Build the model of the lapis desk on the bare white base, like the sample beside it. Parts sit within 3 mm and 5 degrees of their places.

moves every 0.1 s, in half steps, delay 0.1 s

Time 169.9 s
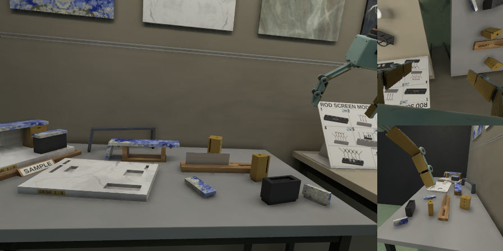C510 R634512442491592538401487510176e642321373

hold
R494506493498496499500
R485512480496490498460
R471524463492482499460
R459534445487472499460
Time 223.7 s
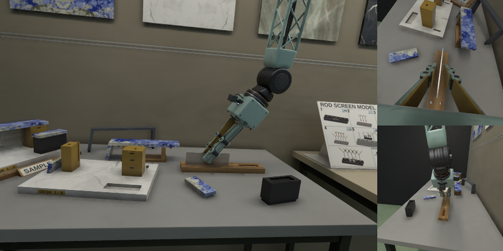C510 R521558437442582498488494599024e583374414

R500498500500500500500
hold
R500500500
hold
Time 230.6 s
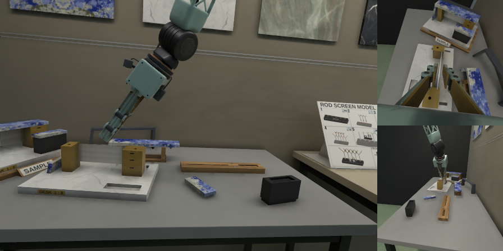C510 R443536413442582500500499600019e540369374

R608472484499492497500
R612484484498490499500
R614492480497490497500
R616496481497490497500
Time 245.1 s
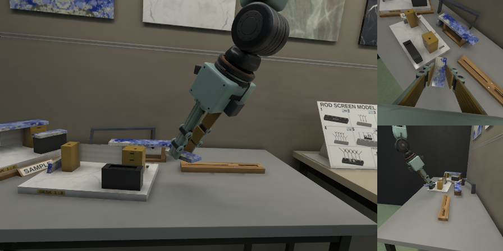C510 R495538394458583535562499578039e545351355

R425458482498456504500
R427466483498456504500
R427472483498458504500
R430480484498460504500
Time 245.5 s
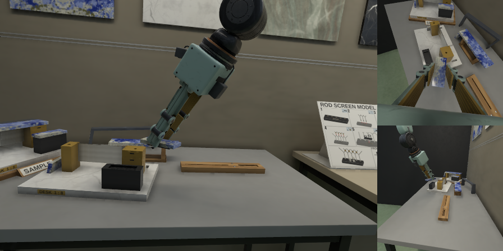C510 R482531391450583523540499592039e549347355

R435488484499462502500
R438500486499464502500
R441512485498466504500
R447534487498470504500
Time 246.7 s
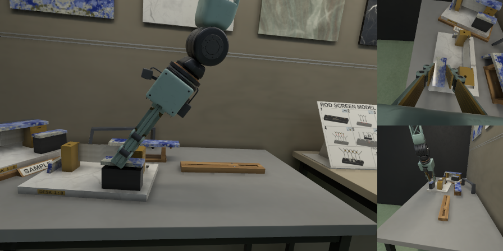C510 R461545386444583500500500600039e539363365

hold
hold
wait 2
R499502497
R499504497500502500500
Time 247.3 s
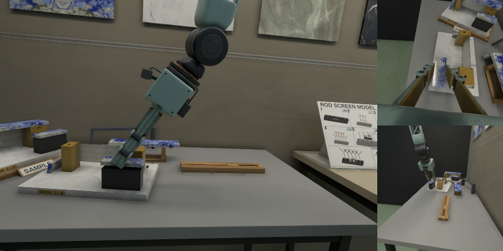C510 R461545386444583500500500600039e539363365

R498508499
R500508500
R502510501
R500510500
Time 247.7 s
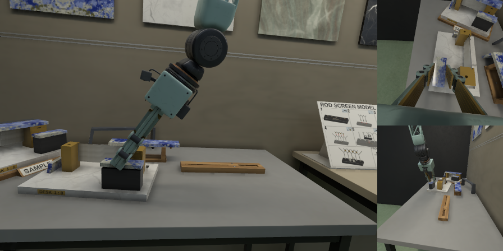C510 R460546386444583500501500600039e538364365

hold
hold
R500502500500500500516
hold
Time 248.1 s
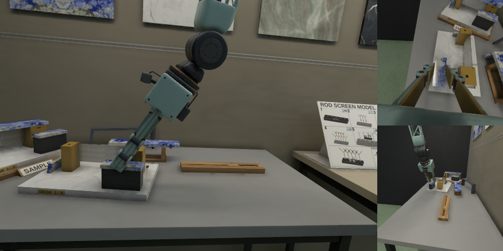C510 R460547386444583501501500600039e537365365

hold
hold
R502496501
R506482501
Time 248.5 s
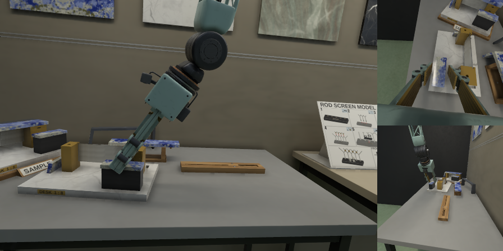C510 R461548386444583500501500600056e537365365

R510462502503500499500
R509444519510498498500
R505436539518498493496
R495446566525496487500
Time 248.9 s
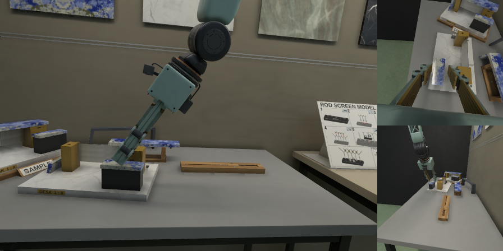C510 R462539389445583504500495600056e543357362

R485460579530496483500
R479474582528498482500
R479480576523498482500
R477480571521498483500
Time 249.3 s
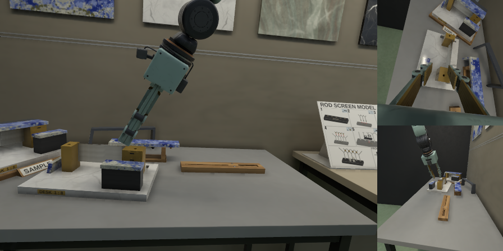C510 R460533402453587515496481598056e544354359

R478486565517500486500
R479488556512502488500
R481484553509500489500
R479482552507500490500
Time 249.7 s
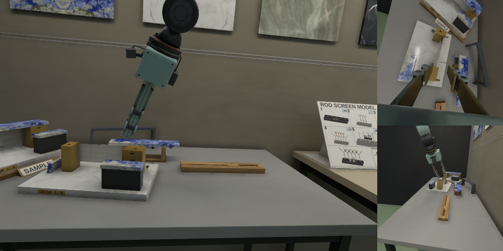C510 R458531413462589524492471595052e542355358

R479486556506498487500
R475488576505498485500
R469490594504496482500
R467492604499496482500
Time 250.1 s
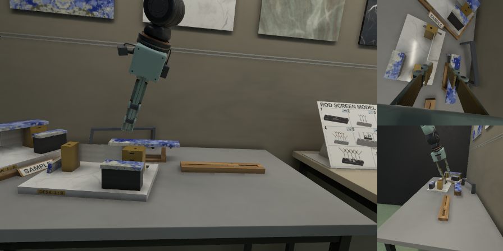C510 R454528425470591527488468594052e540359361

R466494605497496483500
R466498607492494488500
R465500605488490492500
R466502605485488500500
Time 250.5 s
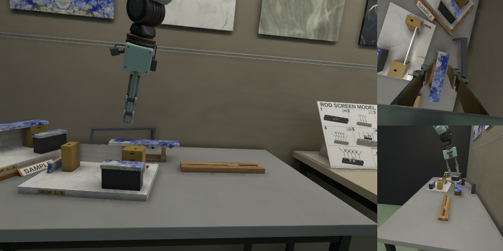C510 R447527446481596522481475595052e536372372

R465506605483484503500
R463510599483482510500
R463514593485480515500
R470522578488482517500
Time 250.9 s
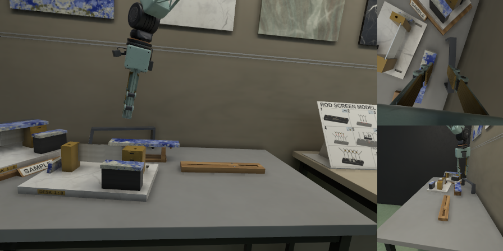C510 R440527466481598506470488595052e535393390

R475528561491486516500
R482532536494492513500
R491528516
R495518502
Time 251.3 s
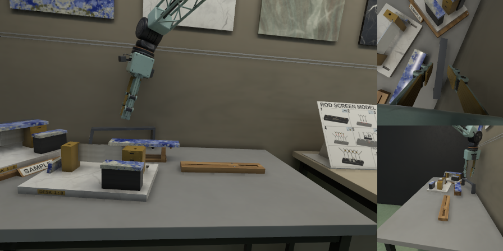C510 R435532480473596495461494592052e536416403

hold
hold
hold
R498514499
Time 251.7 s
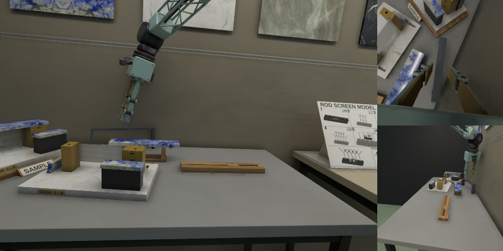C510 R434534480472596496461492592052e536415403

R496528498
R496538500
R496536500
R496530500
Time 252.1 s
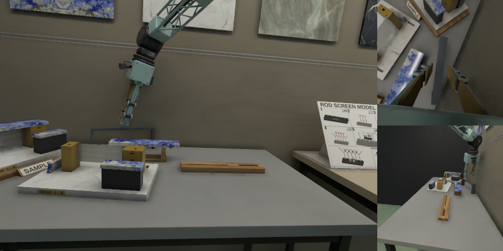C510 R434538479472596496461493592052e535418403

R496522500
hold
hold
R500498500500500500466
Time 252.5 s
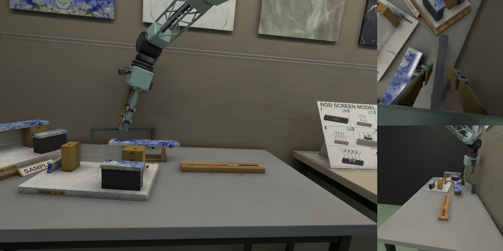C510 R433543479472596496461492592052e534421404

hold
hold
hold
hold
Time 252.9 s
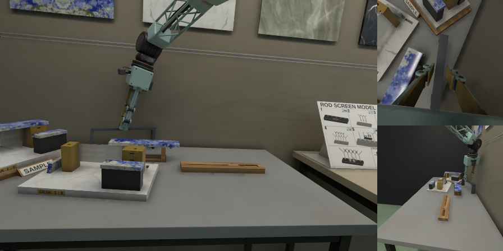C510 R433543479472596496461492592034e534421404

R500500500
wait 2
R500480500
R500456500
R501420498
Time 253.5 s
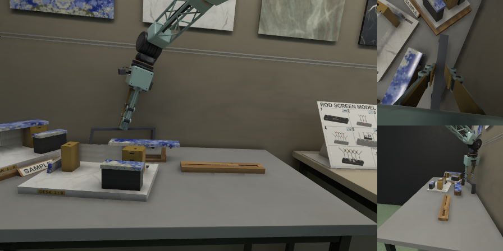C510 R433542479472596496461492592031e535420403

R500400496
R500386489500502500500
R503384479500504500500
R505386465498506499500
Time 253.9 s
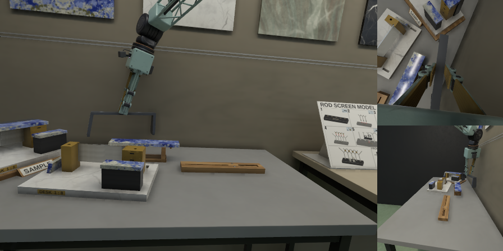C510 R433521478471596497462491592031e538404399

R504390451499508497500
R504402436499512497500
R505412424499516497500
R508428407499518497500
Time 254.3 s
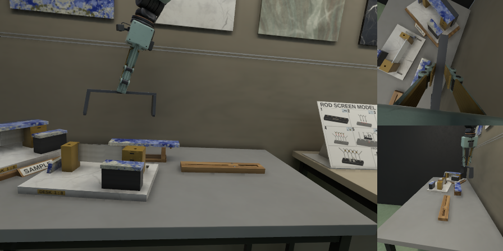C510 R434502469471596499468491594031e540388392

R508444398499518497500
R507472390497520497500
R508496388497522497500
R507528390497520497500
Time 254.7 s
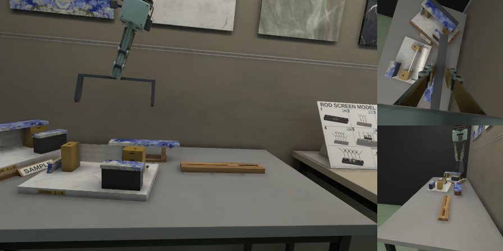C510 R435490449470595504482491598031e544366376

R508552398497518497500
R505578419497516497500
R504594436496512498500
R504606456498508499500
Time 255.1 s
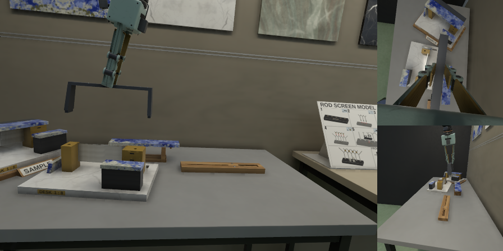C510 R436500429472596508496491599031e543358364

R503608473
R504602486498502499500
R502592496
R503576499
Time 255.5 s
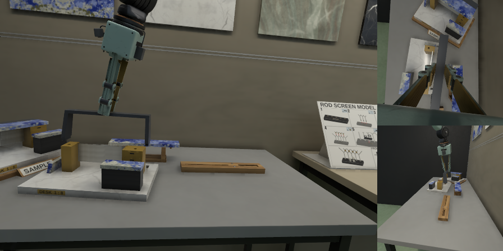C510 R436522422472596508500491600031e536366364

R500560500
R500540500
R500526500
R503512499
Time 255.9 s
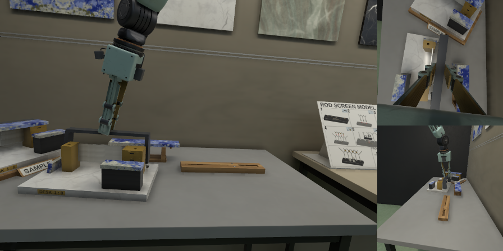C510 R437535422472596508500492600031e532373367

hold
R500498500
hold
hold
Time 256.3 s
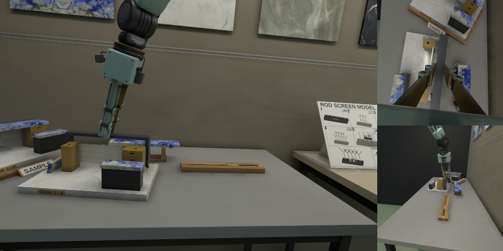C510 R437537422472596508500492600031e531374368

R500500496
R501500494
R501502492
R501502492
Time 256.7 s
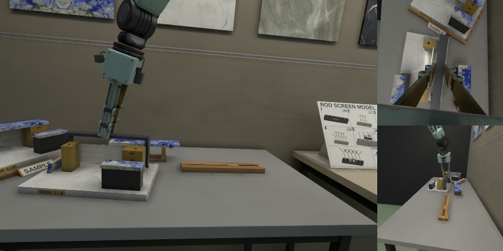C510 R437537421472596508500492600031e531374367

R501506494
R499508497
R500510500
R500510500
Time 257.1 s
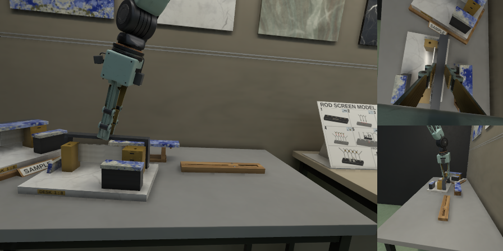C510 R437538420472596508500492600031e530374367

R500510500
R500510500
hold
hold
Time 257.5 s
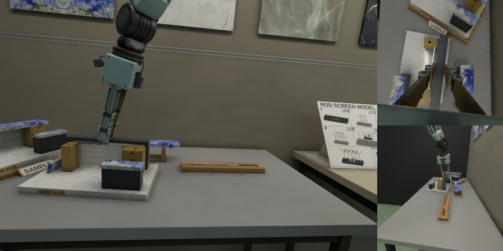C510 R437540420473596508500492600031e530376367

hold
R500500500500500500517
hold
hold
hold
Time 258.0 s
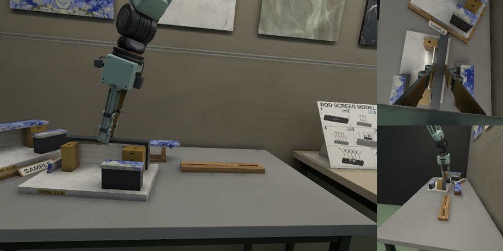C510 R437540420472596508500492600036e530376367

R500498500
R501482498
R506466501501500498530
R519450517501498494500
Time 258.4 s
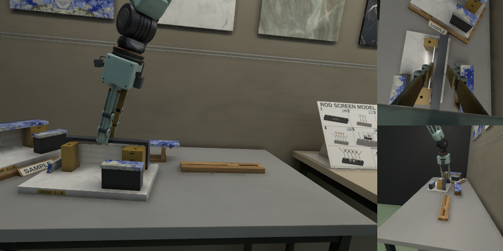C510 R437538420472596508500492600051e531373367

R531448540499496488500
R538464567494494484500
R543484585494494480500
R544508594494492478500
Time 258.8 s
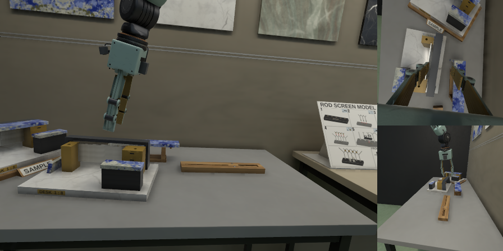C510 R442529427478597506497493600078e534371369

R545518592494492478500
R542526588496492479500
R537538580497494481500
R527548558499496487500
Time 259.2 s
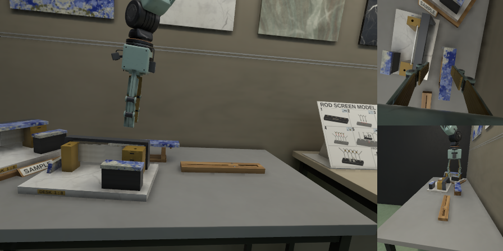C510 R451532445493600501491499600078e534384382

R518550539501498492500
R507542518
R502530505
R500516500503500499500
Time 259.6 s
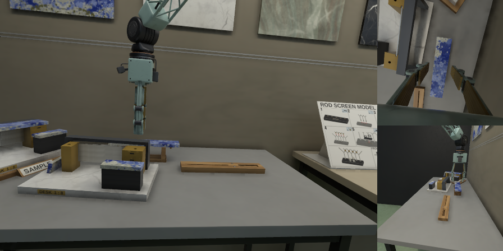C510 R455541454499600499489501599078e532396389

hold
hold
hold
R500508500
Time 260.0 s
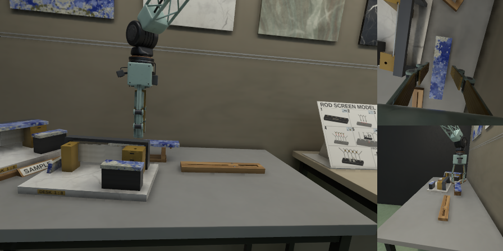C510 R455543454500600500489500599078e532397388

R500520500
R502530501
R502530501
R500524500
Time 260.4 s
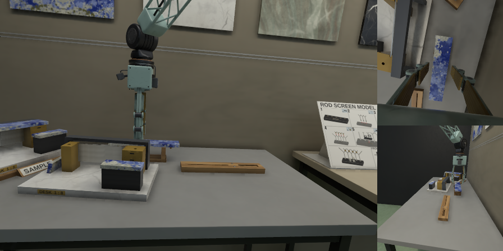C510 R456547454500600500489500599078e531400389

R500516500
R500508500
hold
R500500500500500500466
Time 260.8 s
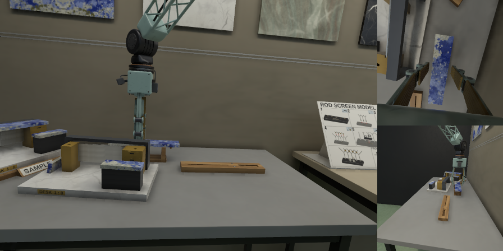C510 R456550454500600500489500599078e531401390

hold
hold
hold
hold
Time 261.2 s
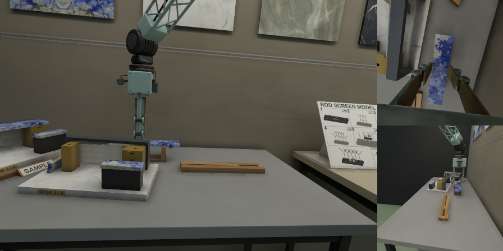C510 R456550454500600500489500599057e531401390

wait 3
R500482500
R500458500
R498424499
R498398495
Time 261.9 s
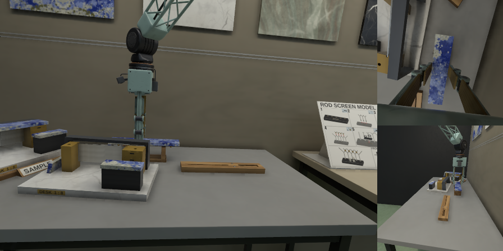C510 R456545454500600500489500599058e532397388

R490390483
R482394466500502500500
R472412444501504498500
R463430427501506498500
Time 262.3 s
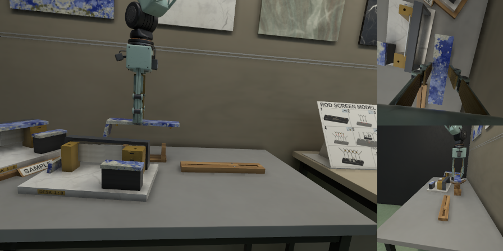C510 R454527451499600500489500599057e534387384

R456454413500506500500
R453474405498506499500
R452494402498506499500
R452506402498506499500
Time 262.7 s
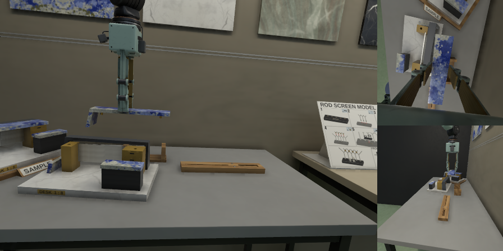C510 R444517432500600501495499600057e529378369

R453520405497506501500
R456528411497506501500
R466542428
R476552450497504501500
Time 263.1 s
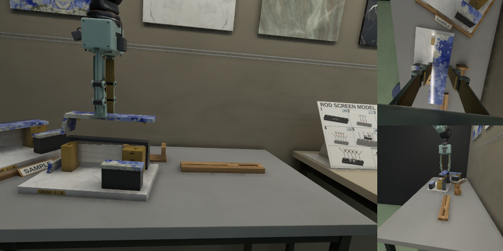C510 R435521415500600501499499600057e524379362

R487554475
R497550492
R500538500
R501522503
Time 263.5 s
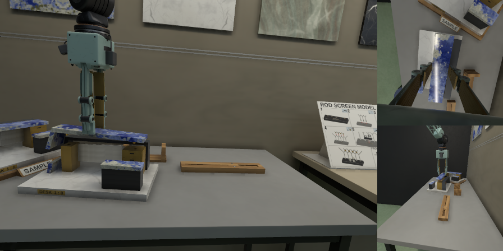C510 R432533408500600500501500600058e519386360

R502506501
hold
hold
hold
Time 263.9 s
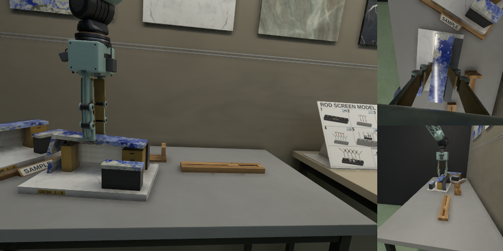C510 R432535408501600500501500600058e518387361

hold
R499498502500500500500
R500498504501500498500
R500500504502500496500
